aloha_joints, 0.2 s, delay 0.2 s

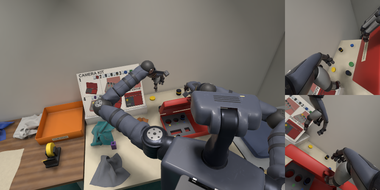R joints 93 -2 -82 90 -131 63 -123, 515 233 255, 23 21 -95, 70 64 31, 59, tips 15 10 124, 21 84 125, 4 84 125, -13 85 121, -27 87 109. L joints 89 83 -67 109 80 -78 28, 498 424 270, 0 0 -100, -100 -4 0, 59, tips 15 -10 124, 24 -84 125, 6 -84 125, -10 -40 66, -22 -39 59. Torso joints 645. Base. Camera -319 5 977, 64 43 -64, 51 -86 -7
[1.553, 1.452, -1.167, 1.907, 1.393, -1.362, 0.494, 0.61, 0.015, -0.010, 0.124, 0.024, -0.084, 0.125, 0.006, -0.084, 0.125, -0.010, -0.040, 0.066, -0.022, -0.039, 0.059, 1.621, -0.035, -1.431, 1.566, -2.292, 1.107, -2.142, 0.62, 0.015, 0.010, 0.124, 0.021, 0.084, 0.125, 0.004, 0.084, 0.125, -0.013, 0.085, 0.121, -0.027, 0.087, 0.109, 0.645, 0.000, 0.000, 0.000]

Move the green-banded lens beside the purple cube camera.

[1.535, 1.457, -1.175, 1.904, 1.396, -1.332, 0.474, 0.62, 0.015, -0.010, 0.124, 0.024, -0.084, 0.125, 0.006, -0.084, 0.125, -0.010, -0.040, 0.066, -0.021, -0.040, 0.059, 1.616, -0.019, -1.435, 1.596, -2.301, 1.113, -2.127, 0.62, 0.015, 0.010, 0.125, 0.021, 0.084, 0.125, 0.004, 0.085, 0.125, -0.013, 0.085, 0.121, -0.027, 0.087, 0.109, 0.645, 0.000, 0.000, 0.000]
